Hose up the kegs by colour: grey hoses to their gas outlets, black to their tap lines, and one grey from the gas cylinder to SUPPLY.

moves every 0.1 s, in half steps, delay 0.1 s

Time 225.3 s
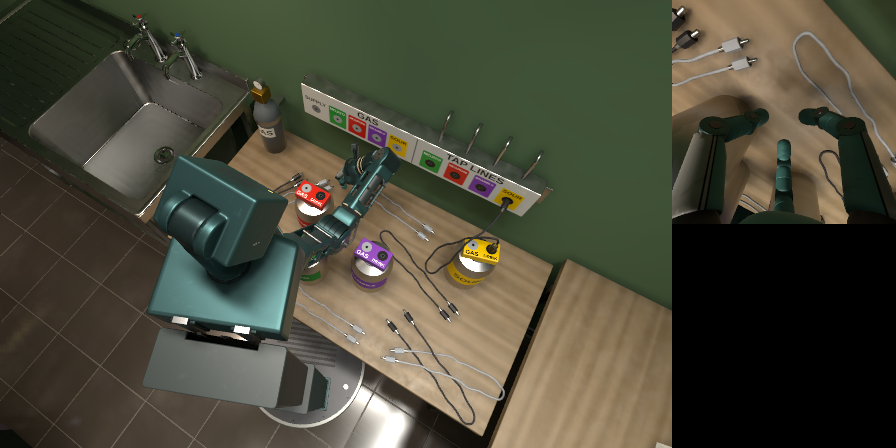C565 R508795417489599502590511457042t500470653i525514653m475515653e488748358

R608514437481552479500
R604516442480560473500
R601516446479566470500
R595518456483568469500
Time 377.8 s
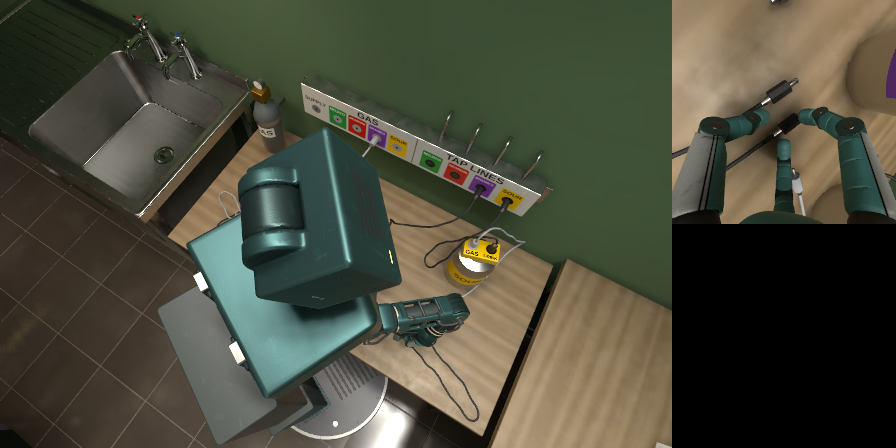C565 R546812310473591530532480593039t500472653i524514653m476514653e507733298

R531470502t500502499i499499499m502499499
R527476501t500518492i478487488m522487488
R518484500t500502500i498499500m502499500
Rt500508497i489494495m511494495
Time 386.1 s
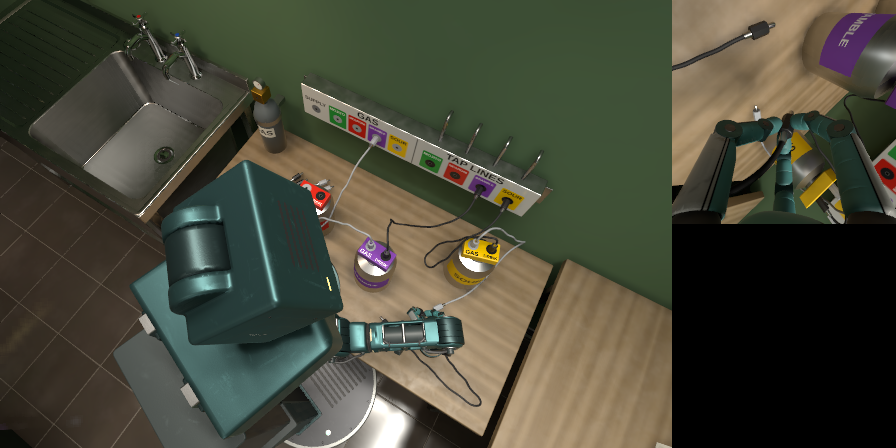C565 R552785310499580560513441579012t500488649i515509651m488507650e489734287

R533500499500508498500t499535471m542472448 B483500517
R533500499500508498500t499535471i458477459m542472448 B483500518
R533500499500508500500t498535471i458477459m542472448 B483500519
R535498501500506500500t498535471i458477459m542472448 B482500519
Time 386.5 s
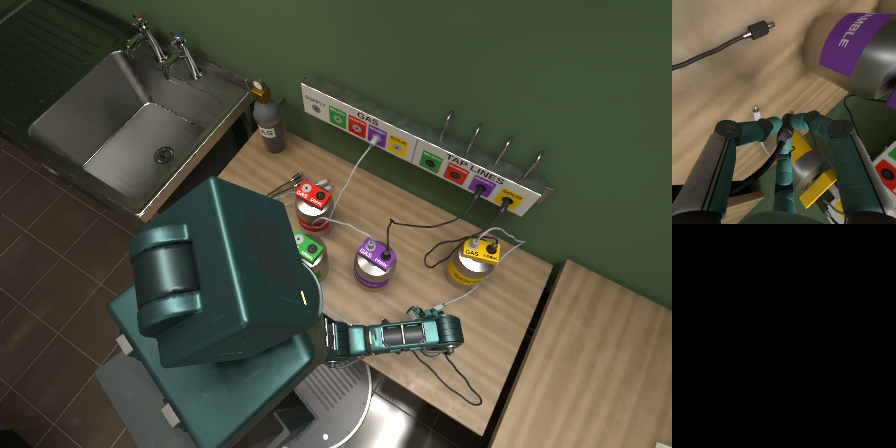C565 R552785310500580559513441580012t500488649i515509651m488507650e489733284

R537500501500506500500t498532475i462479465m539473454 B482500519
R537500501500508500500t498528480i467482473m535475462 B482500520
R536500499500508500500t498526483i470484478m533475467 B482500520
R535500499500508500500t498526482i470484477m533475466 B481500520
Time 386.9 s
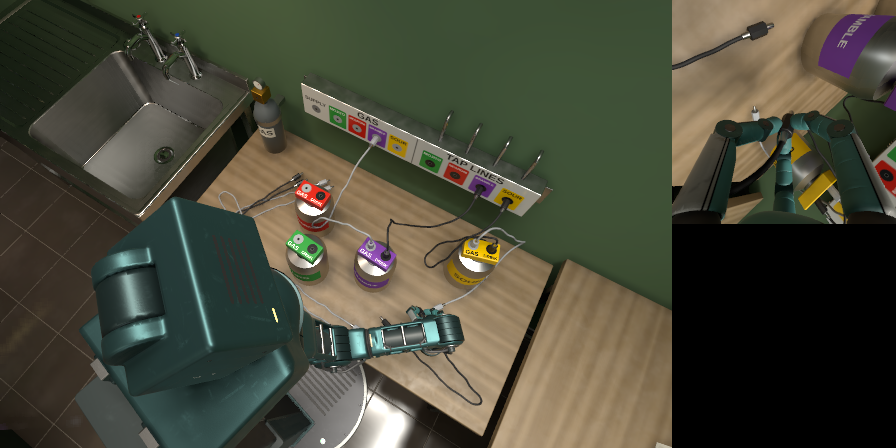C565 R552785311499580560512441580012t500488649i515509651m488507650e489731282

R536498499500508498500t498526482i470484477m533475466 B481500519
R536498499500508498500t498526482i470484477m533475466 B481499520
R536498499500508500500t498526482i470484477m533475466 B482499519
R536500499498508500500t498526482i470484478m533475466 B482499519
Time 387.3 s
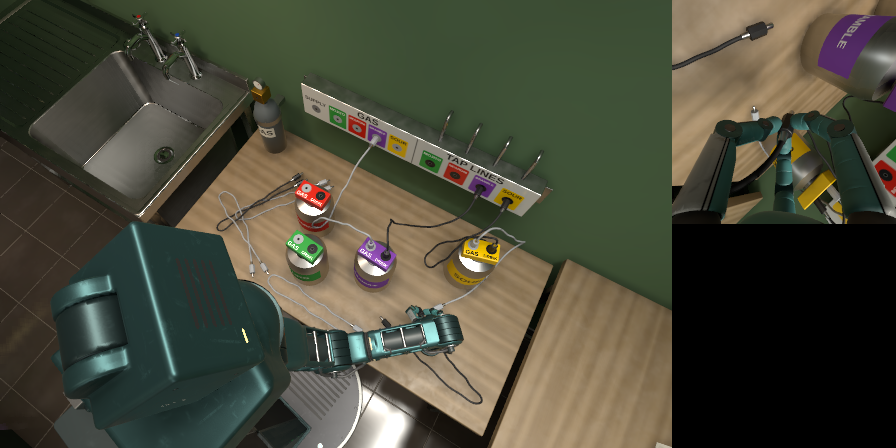C565 R552784311500580560512441580012t500488649i515509651m488507650e489730279

R536500497498508500500t498526482i470484478m533475466 B482500517
R538500496500508500500t498526482i470484478m533475466 B482500518
R536500497500508500500t498526482i470484478m533475466 B483500518
R532500497500508500500t498526482i470484478m533475466 B483499519
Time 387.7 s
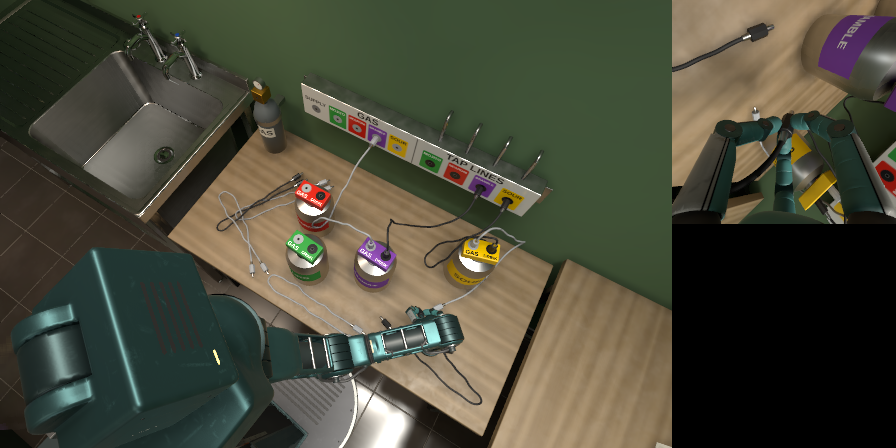C565 R552785310500580559513441580012t500488649i515509651m488507650e489727277

R533498499500508498500t498526482i470484478m533475466 B483500517
R533500499500508498500t498526482i470484478m533475465 B484500516
R534498495500508500500t498526482i470484478m533475465 B484500516
R530500496500506500500t498526482i470484478m533475465 B485500517
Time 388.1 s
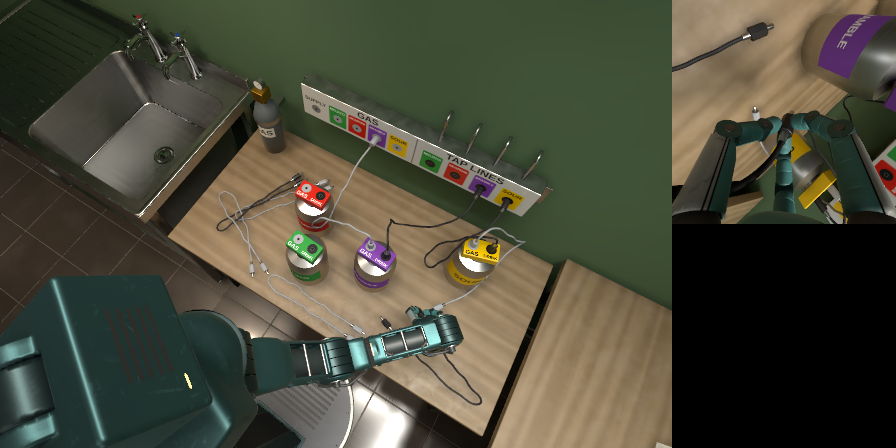C565 R551785310500580560513441580012t500488649i515509651m488507650e490723274

R530500498500506500500t498526482i470484478m533475465 B485500516
R528500498500506500500t498527482i471484479m533475466 B486500515
R528500496500506500500t498527482i471484479m533474465 B486500514
R526498497498506498500t498527482i471484479m533474465 B487500513
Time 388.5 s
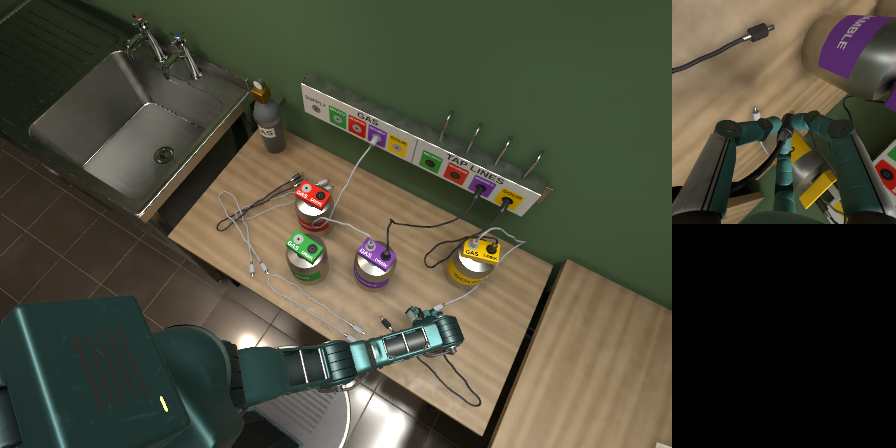C565 R551785310500580560513441579012t500488649i515509651m488507650e491720272

R525500495498506500500t498527482i471484479m533474465 B488500512
R524500497500506500500t498527482i471484479m533474465 B489500512
R522500496500506500500t498527482i471484479m533474465 B490500511
R520500496500506500500t498527481i471484479m533474465 B491500510
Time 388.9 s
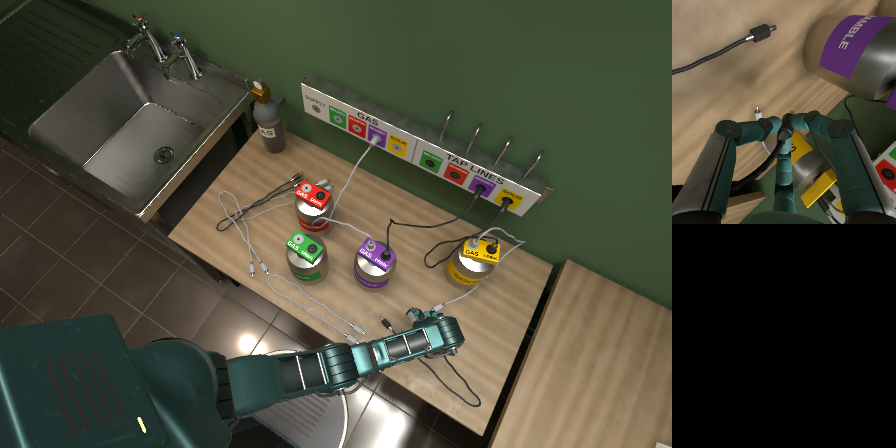C565 R552785309500580560513441579012t500488649i515509651m488507650e491717270

R520500496t498527481i471484479m533474465 B491500509
R518500496500504500500t498527481i471484479m533474465 B492500508
R516498497500504500500t498527481i471484479m533474464 B493500507
R515498495500504498500t498527481i471485479m533474464 B494500506
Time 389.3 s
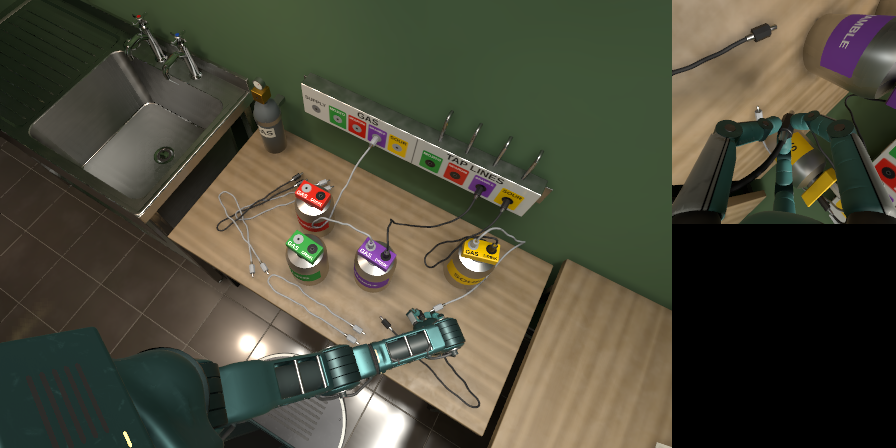C565 R552785308500580560514441579012t500488649i515509651m488507650e492715269

R513500495500504498500t498527482i471485480m533474465 B495500505
R509502496t498527482i471485480m533474465 B496500504
R507500496t498527481i471485479m533474464 B497500503
R507500496498502500500t498527481i471485479m533474464
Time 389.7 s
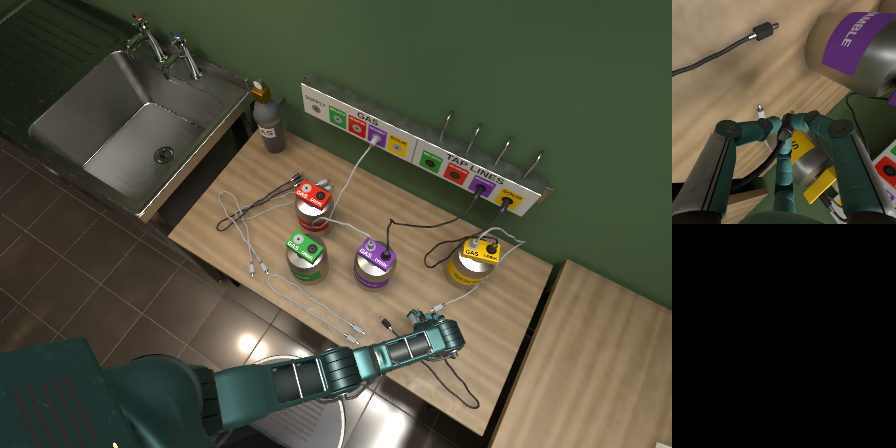C565 R552785307502580560514441579012t500488649i515509651m488507650e492714268

R505498495t498527481i472485479m533474464 B499500501
R503500495500502500500t498527481i472485480m533474464
Rt498527481i472485480m533474464
R500500498t498527481i472485480m533474464
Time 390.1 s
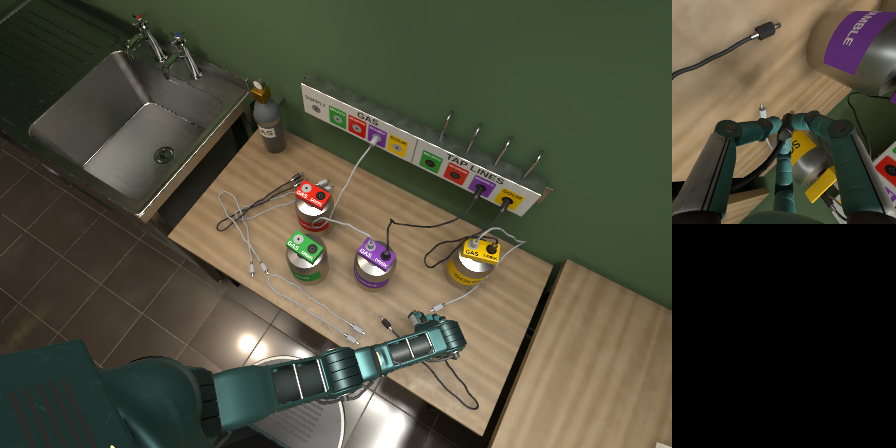C565 R553784307502580559515441579012t500488649i515509651m488507650e493713268

Rt498527481i472485480m533474464
Rt498527481i472485480m533473464
Rt498527481i472485480m533473464
Rt498527481i472485480m533473464
Rt498527481i472485480m533473464
Rt498527481i472485480m533473464
Rt498527481i472485481m533473464
Rt498527481i472485481m533473464
R502496500t498527481i472485481m533473464
R513478501503496495500t498527481i472485481m533473464
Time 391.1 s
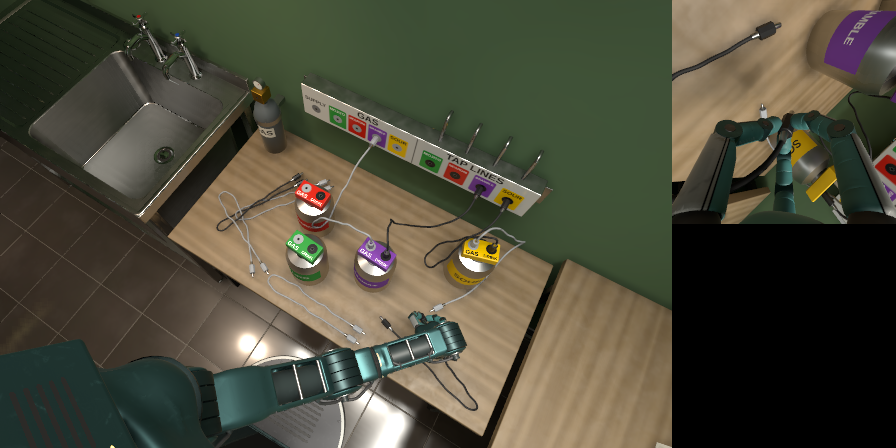C565 R553785306502580560515441579012t500488649i516509651m488507650e493713267

R527456501508490488500t498527481i472485481m533473464
R541428500510484482500t498527481i472485481m533473464
R548408496514480477500t498527481i473485481m533473464
R550392494513478473500t498528481i473485481m533473464
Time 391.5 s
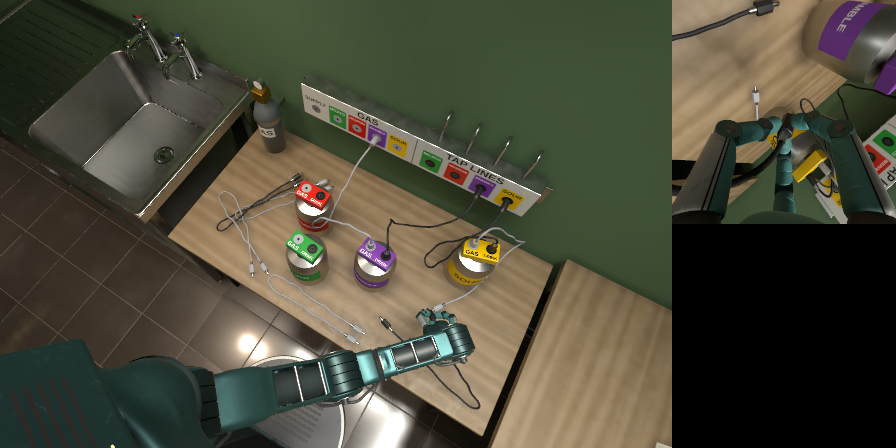C565 R559774307504577564503436577012t500488649i516509651m488507650e494713266

R545388489512476471500t498529478i470484478m535472460
R540384484510474469500t498533475i466481473m538471454
R532382479508472468500t498535470i462479466m541471447
R525380474505472464500t498537468i461478463m542471444
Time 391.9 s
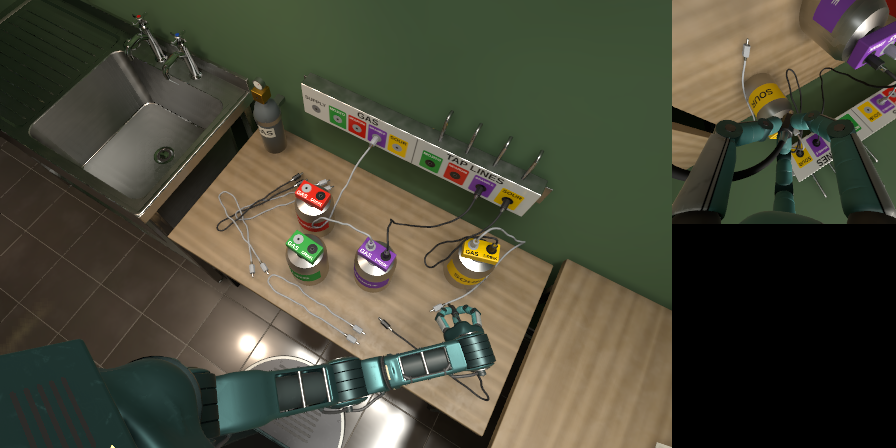C565 R568750304507570571476432569012t500488649i515509651m488507650e496711263

R517382472503470463500t498537469i461478464m542471445
R507382466500470461500t498536469i461478464m542471445
R501382463498470460500t500535471i456475452m542476453
R491384457493470457500
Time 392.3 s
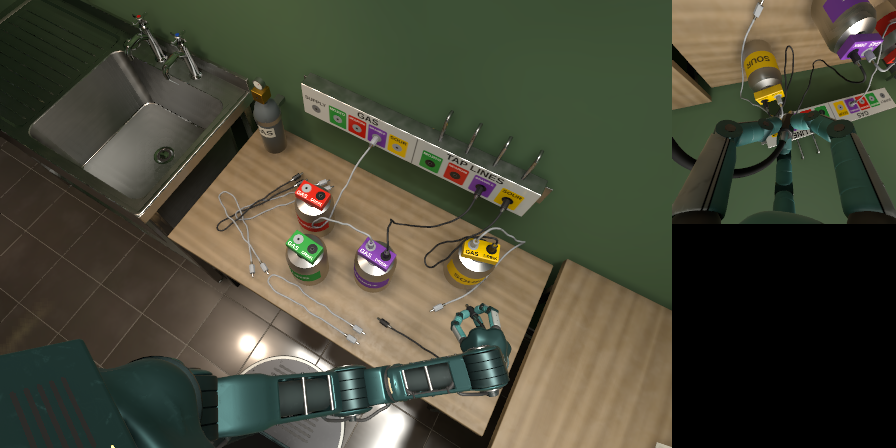C565 R572726298511567574445442560012t500489649i515509651m488507649e498710259

R484386454489470455500
R473392450482470455500
R467398448478470453500
R461406449476472454500
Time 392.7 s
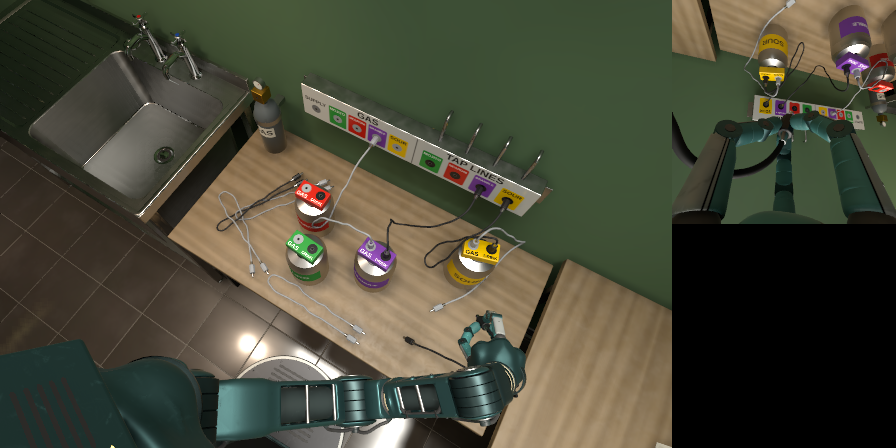C565 R568703288517569570419470550012t500488649i515509651m488507649e501708255

R462418453477476456500
R465436460479480466500
R474454471483486475500
R484472481489490484500
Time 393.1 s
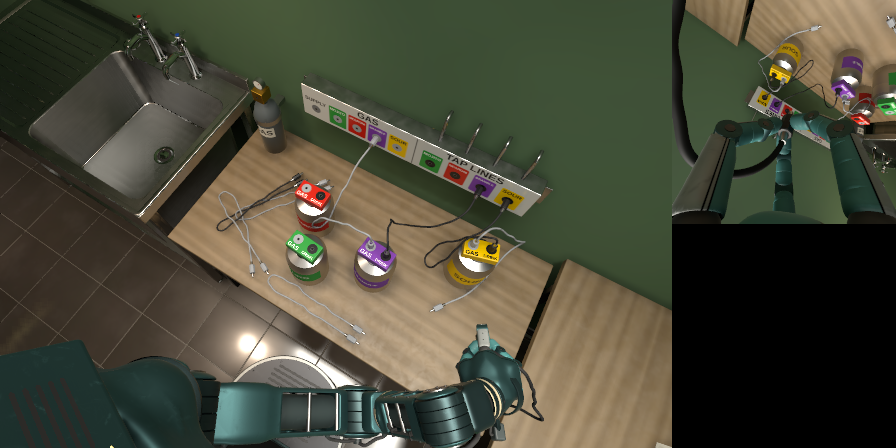C565 R560686278528574561407504537012t500488649i515509651m488507649e503706250

R492486489494494491500
R495494497497498496500
hold
hold
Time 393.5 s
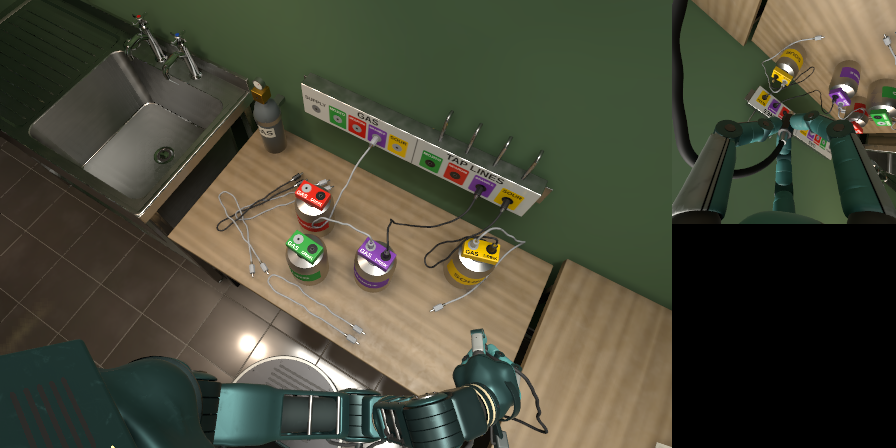C565 R559684276530574560407509535012t500488649i515509651m488507649e503705249

hold
hold
hold
hold
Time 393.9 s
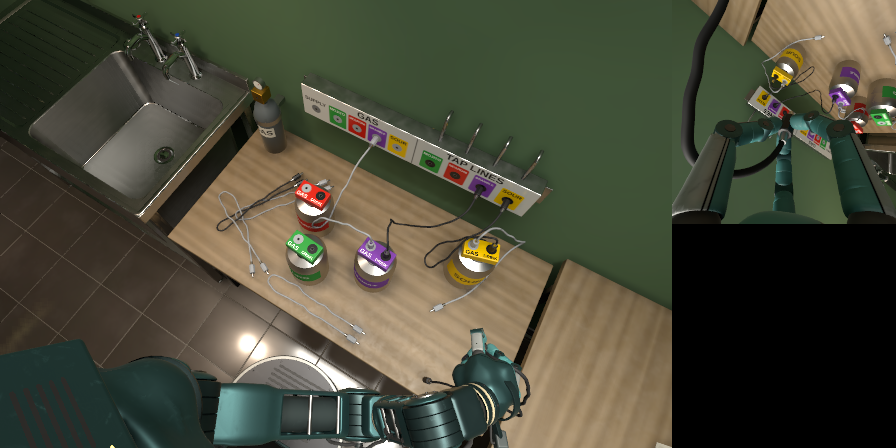C565 R559684276530574560407509535012t500488649i515509651m488507649e503705249

hold
hold
hold
hold
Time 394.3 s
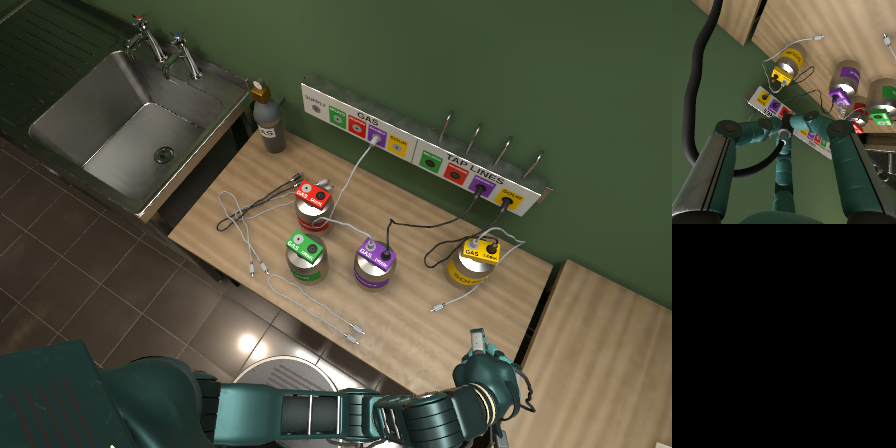C565 R559685276530574560407509535012t500488649i515509651m488507649e503705249

hold
hold
hold
hold
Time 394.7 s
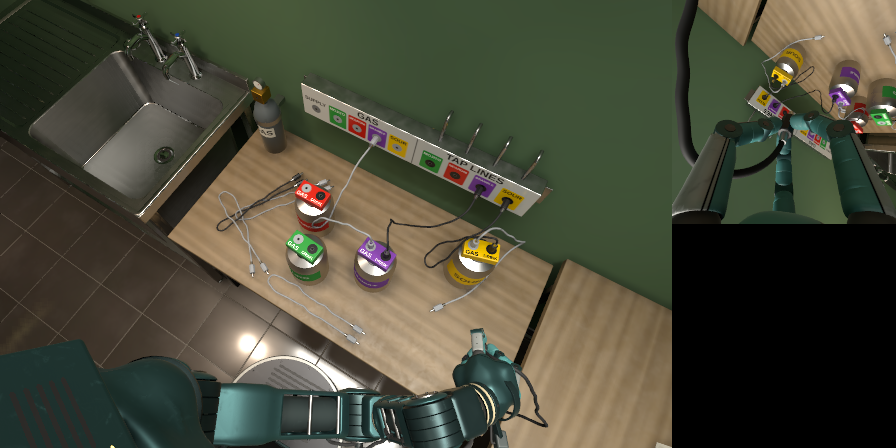C565 R559685276530574560407509535012t500488649i515509651m488507649e503705249

hold
hold
hold
hold
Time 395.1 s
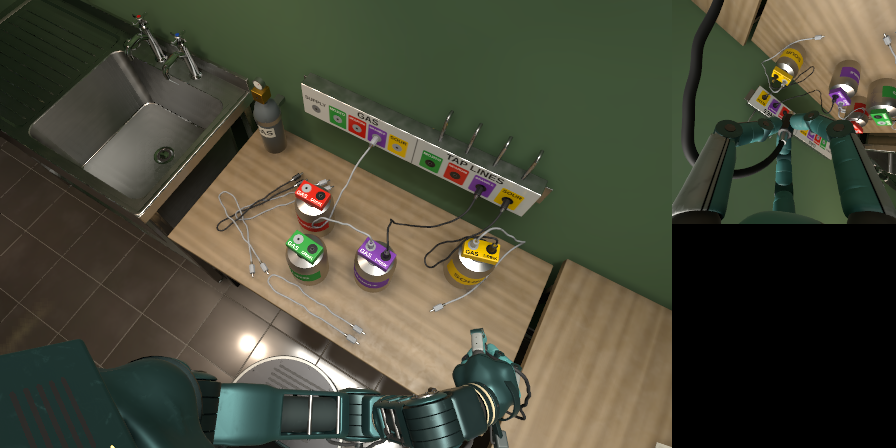C565 R559685276530574560407509535012t500488649i515509651m488507649e503705249

hold
hold
R509500514496496501500
R518500529492492502500
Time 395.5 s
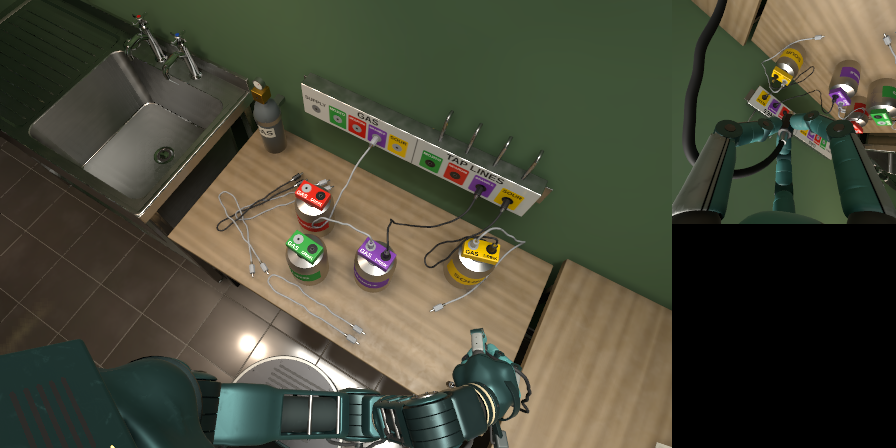C565 R559685276530575560407509535012t500488649i515509651m488507649e503705249

R523500540491488504500
R521500541491488504500
R519500541490488502500
R516498540490490502500
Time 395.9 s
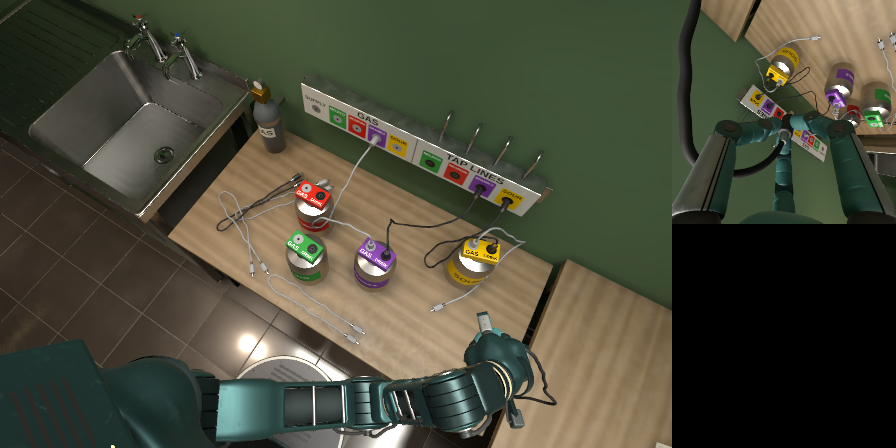C565 R563685284523579557404508526012t500488649i515509651m488507649e506702254

R514498540490490502500
R513498542490488502500
R513502542488488502500
R511504543489488504500
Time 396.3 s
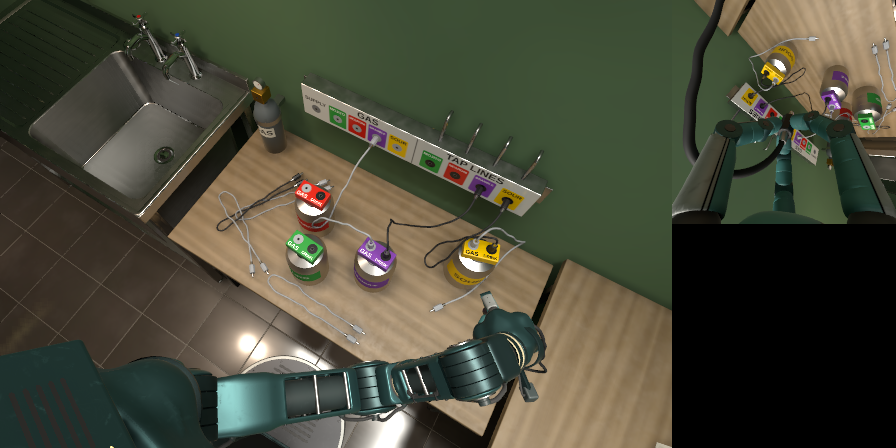C565 R566685293516583553402508518012t500488649i515509651m488507649e509697260

R498514541491490504500
R485524538495492503500
R472538532496494503500
R462548526498496502500
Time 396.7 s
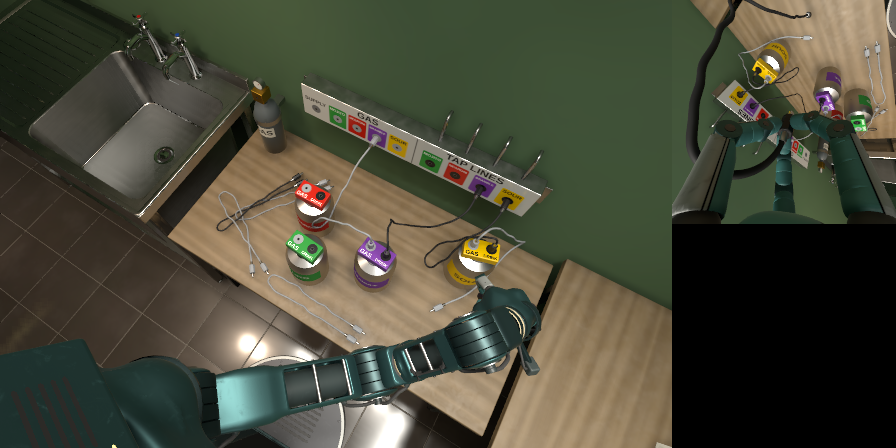C565 R564690301510587548401506510012t500488649i515509651m488507649e508697267

R458554523499496504500t500534473i458476455m541476456
R456552523501496504500t500530479i462478464m537478465
R454548526499496504500t500525483i466480471m533481471
R449546531496496503500
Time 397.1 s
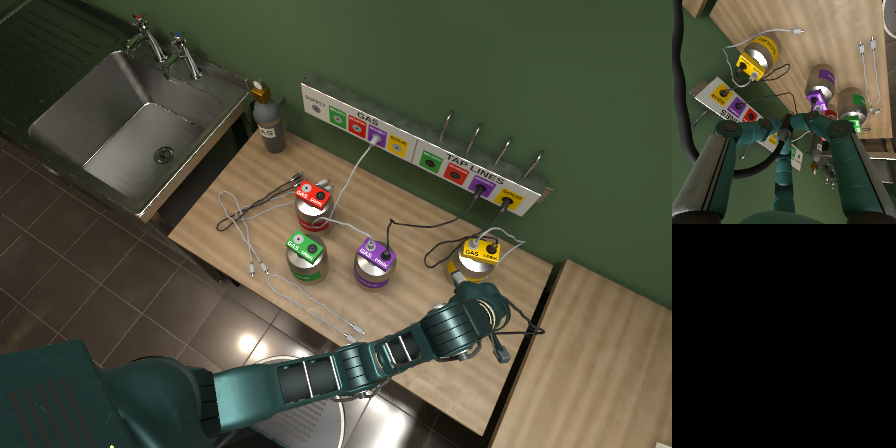C565 R556700306507587549400503508012t500488649i515509651m488507650e502704269

R436542546492496500500t500526483
R423540563489496496500
R408536570488496492500
R399532566488496490500t500528481i464479468m535480468
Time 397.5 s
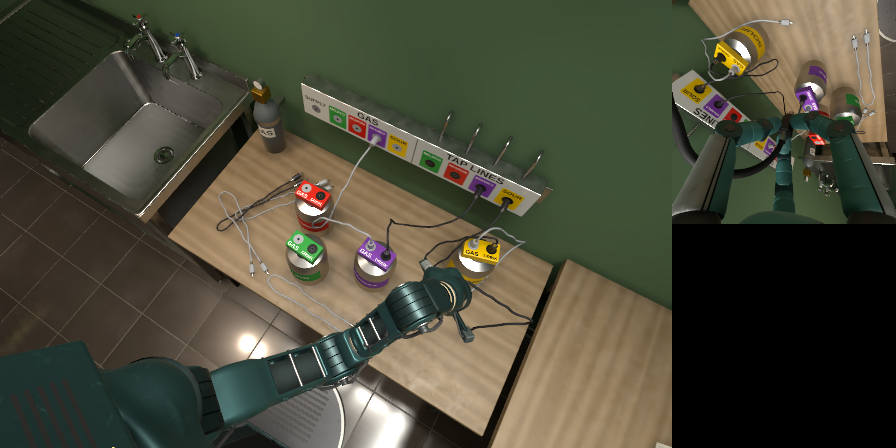C565 R543708316507590544400505505012t500488649i515509651m488507650e491712275

R391530555488498490500t500532477i460477462m539478462
R387528544490498490500t500535472i458475455m541476455
R388524531492498489500t500531477i460477462m539478462
R397522525492498491500t500534472i458476455m541476455
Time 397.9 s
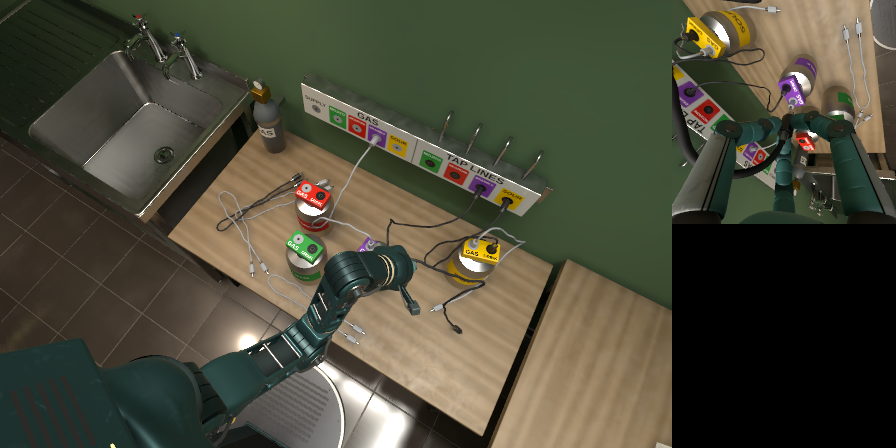C565 R520715326513592537401513503012t500488649i515509651m488507649e474720283

R416530538496500499500t500531477i461477463m538478463
R434542556497502507500t500526483i466480471m534481472
R443554569496504509500
R440560574494504509500m534481471
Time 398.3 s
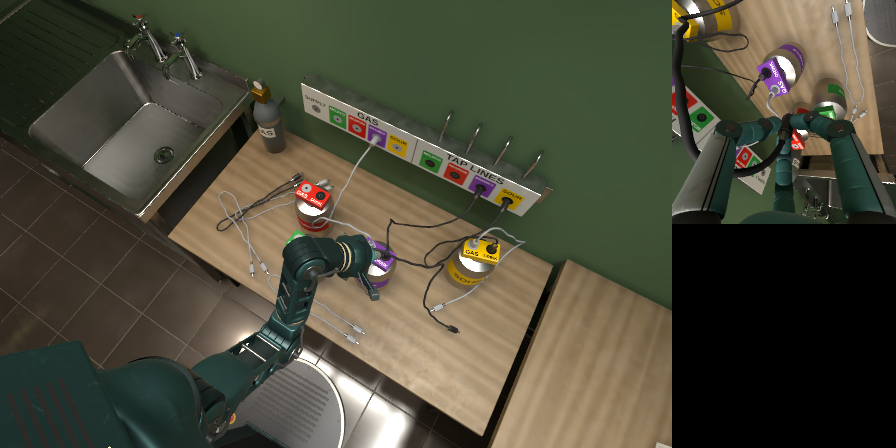C565 R503722335514593533401514503012t500488649i515509651m488507650e460725284

R433564571495504507500
R430564566495504503500t500528480i464479467m536479467
R427562554t500532476i460477461m539477461
R428560547496502499500
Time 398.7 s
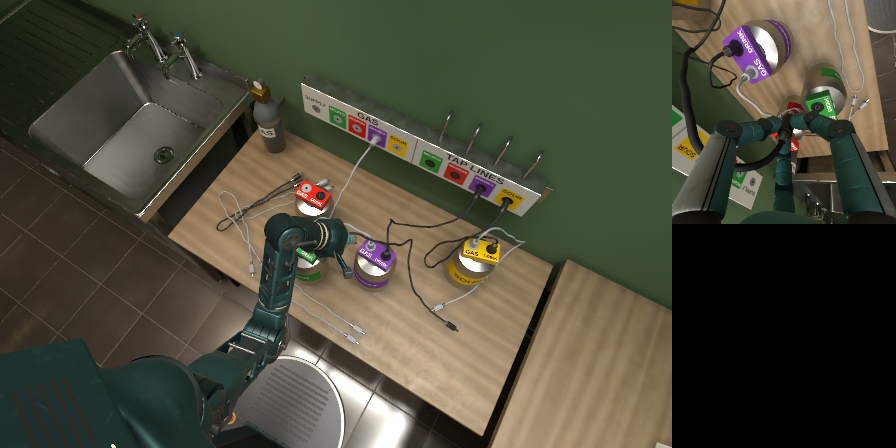C565 R490735349511595529401510506012t500488649i515509651m488507650e451726286

R436558538495500497500t500528481i464479468m536479468
R449552529497500496500t500526483i466480471m534481471
R465544519497500496500
R478534511
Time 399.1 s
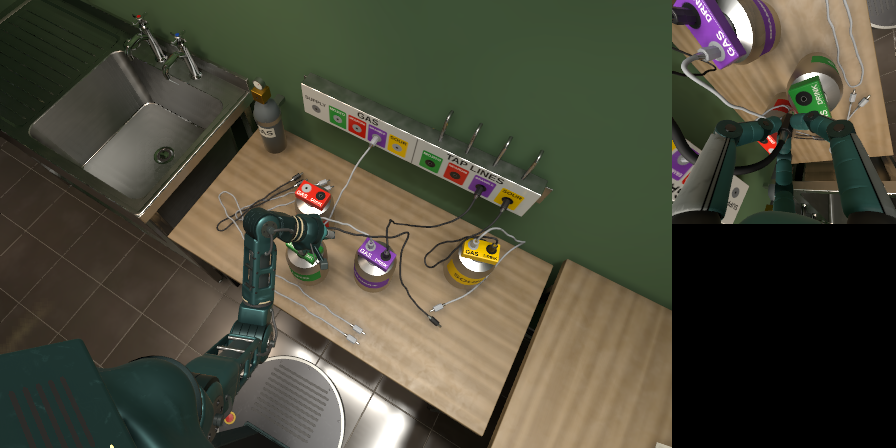C565 R477746356513596526401512506012t500488650i515509651m488507650e444727286

R489524504
R496514501
hold
hold
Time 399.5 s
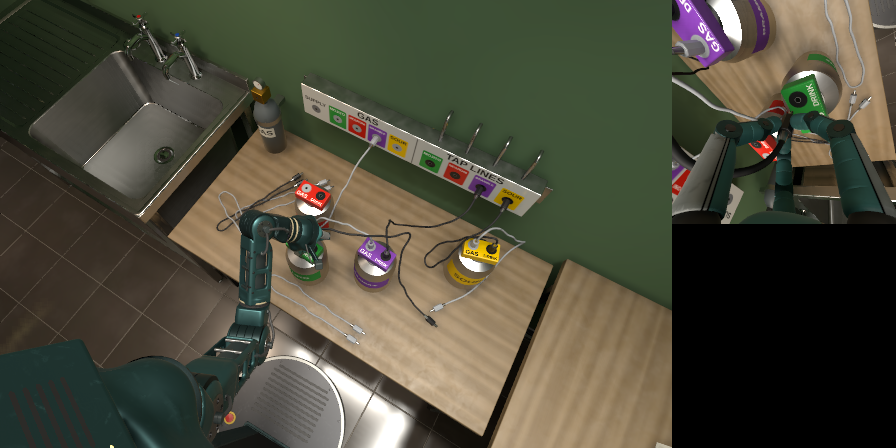C565 R475751357514596525401513506012t500488650i515509651m488507650e443728285

hold
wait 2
R496516493497502496500
R495532487497502495500
R496532489497502495500
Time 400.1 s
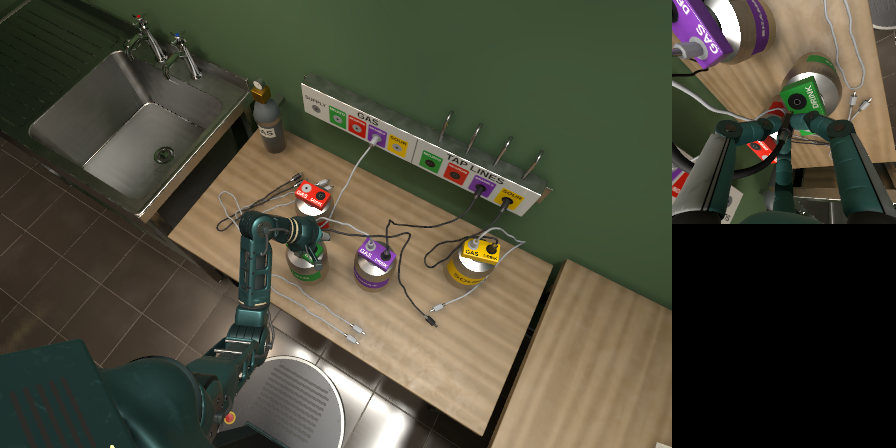C565 R475754356516596524401515506012t500488650i515509651m488507650e442728283

R499520496
R500512500
R500512500
R500512500
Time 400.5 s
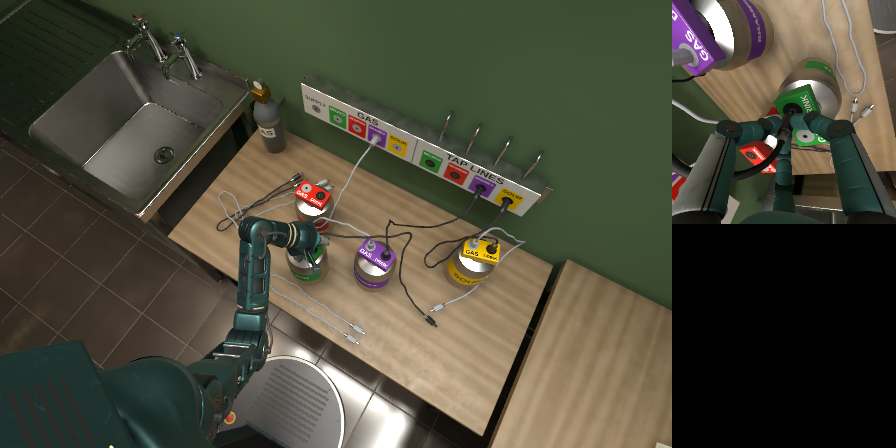C565 R475757355517596523402516507012t500488650i515509651m488507650e442729282

R500512500
R500510500
R500510498
Rt500530478i462478465m537478465
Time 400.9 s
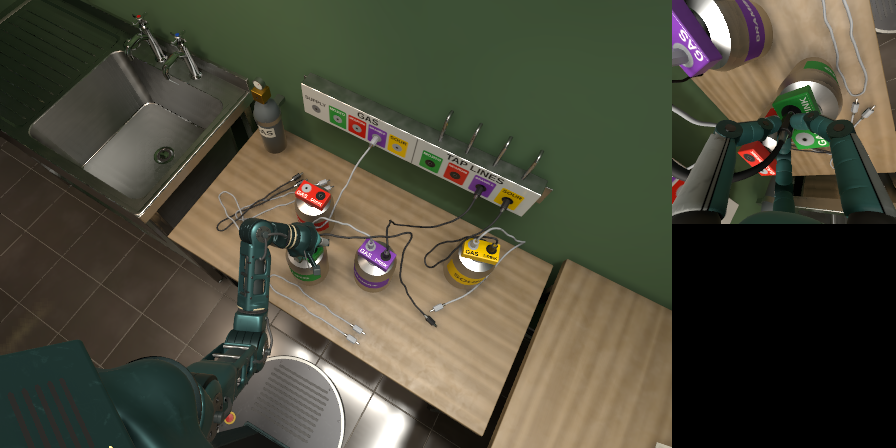C565 R475759355517596524402516507012t500488650i515509651m488507650e442729281

Rt500533474i459476458m540477458
Rt500536470i456475452m543475452
hold
R500508500
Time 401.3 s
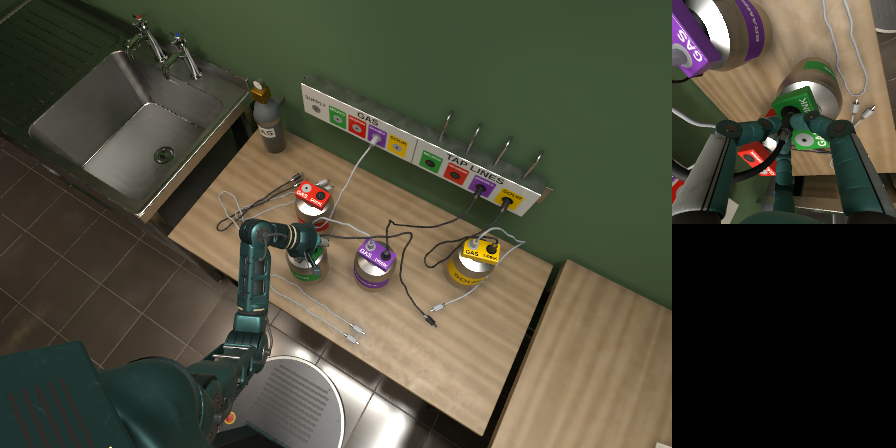C565 R475759355517596524402516507012t500488649i515509651m488507649e442729281

R502514502
R502522502
R502526502
R503530504
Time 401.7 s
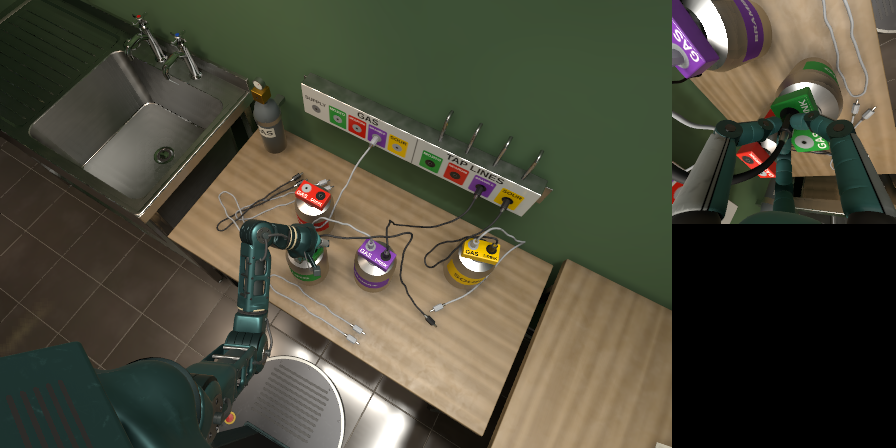C565 R475761355517596524402516507012t500488649i515509650m488507649e442729281

R503534504
R505538505
R503534505
R503536505
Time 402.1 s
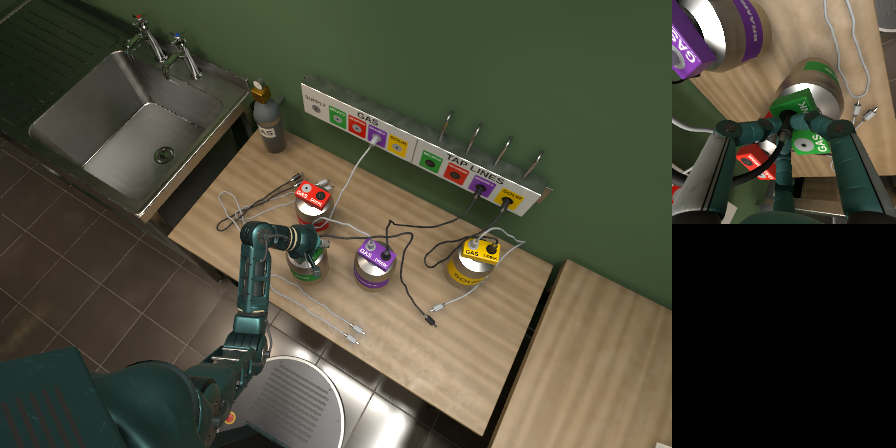C565 R475762355517595524402516507012t500488649i515509650m488507649e442729280

hold
hold
hold
R502524502
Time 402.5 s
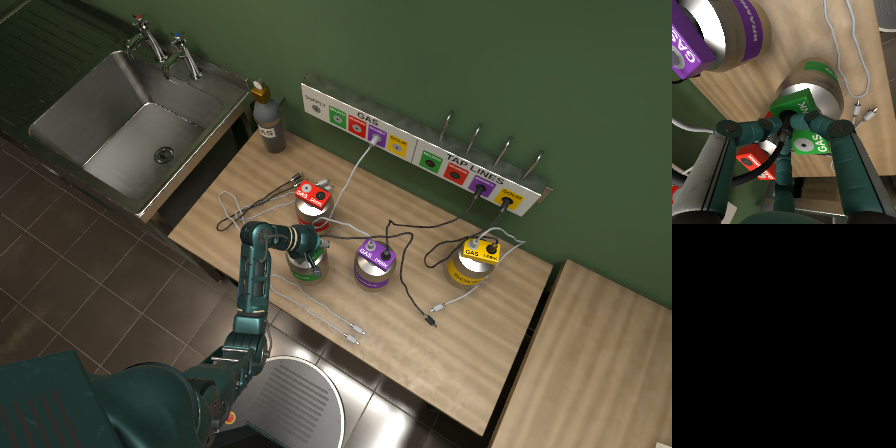C565 R475762355517595524402516507012t500488649i515509650m488507649e442729281

R502514500
R502506500
R502500498
R502496498
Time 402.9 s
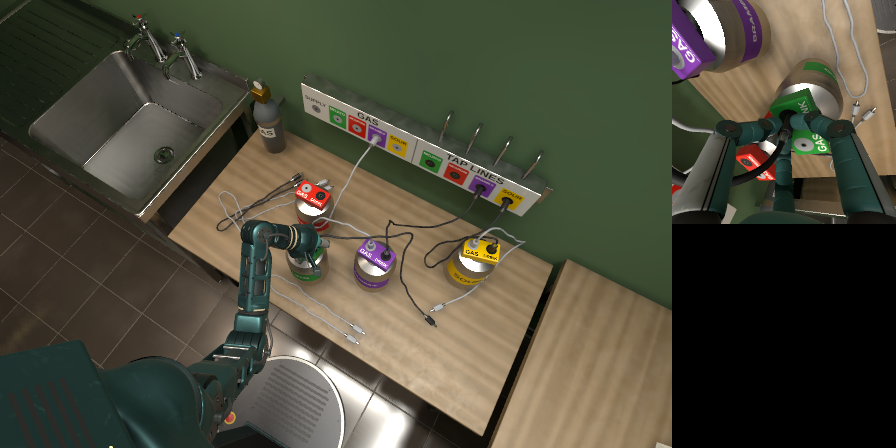C565 R475762355517596523401516507012t500488649i515509650m488507649e442729280

R502492498
hold
hold
hold
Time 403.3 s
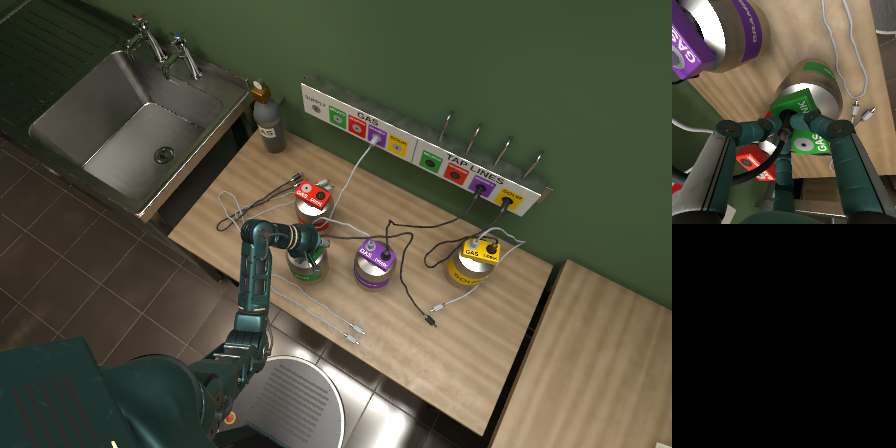C565 R475762355517596523401516507012t500488649i515509650m488507650e442729280

R502496498t500520488i473484481m527485481
R502500498t500501500i499500500m501500500
Rt500499500i501500500m499500500
Rt500499499
R500502500t500499499i501500499m500500499
